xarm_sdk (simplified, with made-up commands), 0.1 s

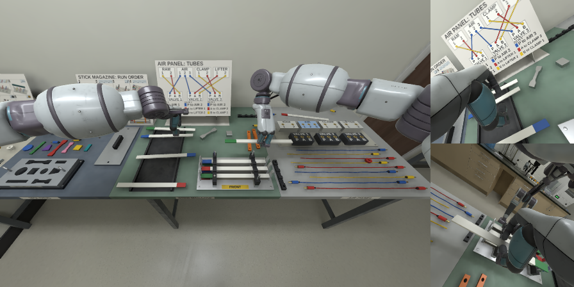R 640 -208 957, -1 1 -100, -100 4 1, 5, tips 24 40 134, 27 74 135, 9 56 79. L 720 180 960, 0 -1 -100, -100 -5 0, 15, tips 24 -33 133, 26 -83 135, 9 -54 93. Base. Head 0 48. Camera 197 -1 1436, 67 0 -74, 0 -100 0
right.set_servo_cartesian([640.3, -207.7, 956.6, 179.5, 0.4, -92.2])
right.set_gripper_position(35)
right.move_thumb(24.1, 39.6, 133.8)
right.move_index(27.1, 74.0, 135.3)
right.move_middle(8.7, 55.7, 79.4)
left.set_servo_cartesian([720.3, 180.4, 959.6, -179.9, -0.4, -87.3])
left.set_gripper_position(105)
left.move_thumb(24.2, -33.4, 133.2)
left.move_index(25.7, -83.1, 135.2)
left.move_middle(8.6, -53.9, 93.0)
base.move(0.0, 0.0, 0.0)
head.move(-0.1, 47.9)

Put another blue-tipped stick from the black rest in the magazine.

right.set_servo_cartesian([640.2, -207.2, 956.9, 179.6, 0.3, -92.2])
right.set_gripper_position(0)
right.move_thumb(25.2, 46.9, 130.5)
right.move_index(28.2, 67.1, 132.2)
right.move_middle(8.7, 55.6, 80.1)
left.set_servo_cartesian([720.2, 180.9, 959.6, -179.9, -0.5, -87.3])
left.set_gripper_position(104)
left.move_thumb(24.2, -33.2, 133.2)
left.move_index(25.1, -82.9, 135.1)
left.move_middle(8.6, -54.0, 92.3)
base.move(-12.9, 31.6, 0.1)
head.move(0.0, 47.8)
